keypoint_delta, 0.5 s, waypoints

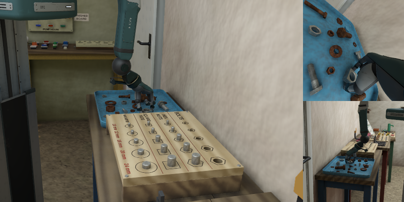R 0 466 1242, 17 97 -17, 73 0 69, 29, tips 15 17 124, 15 78 126, 6 44 74. Base. Camera 486, 1 32 95, 100 -5 0

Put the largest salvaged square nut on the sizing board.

R501500500504500506492500494t500504500i500491500m500500501 B500500500
